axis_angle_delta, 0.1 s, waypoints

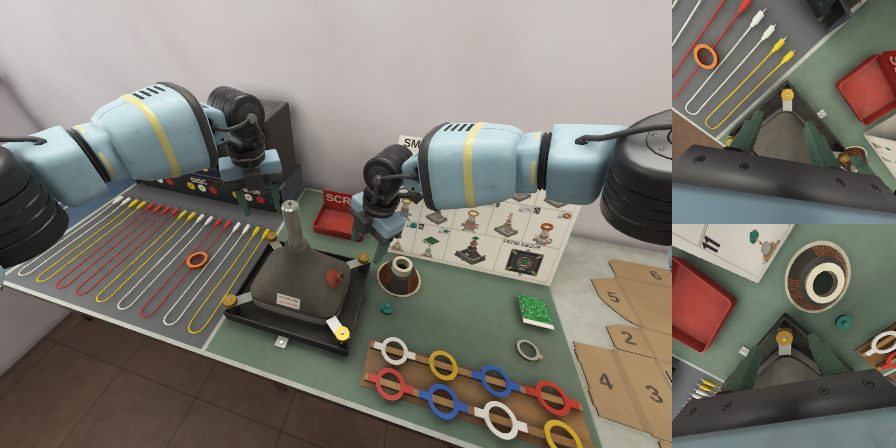R 585 -73 102, 2 11 -99, -81 -58 -8, 66. L 642 163 175, 0 0 -100, 32 -95 0, 56. Base. Head 0 44. Camera 196 -1 554, 72 0 -70, -1 -100 0

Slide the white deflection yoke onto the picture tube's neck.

right position: -0.5 -3.0 0.5; rotation: 0.14 -0.23 0.96 48.3; gripper: 6.6
left position: -14.0 2.1 2.0; rotation: 0.03 0.03 1.00 7.8
base: 0.0 0.0 0.0
head: -0.1 -0.5
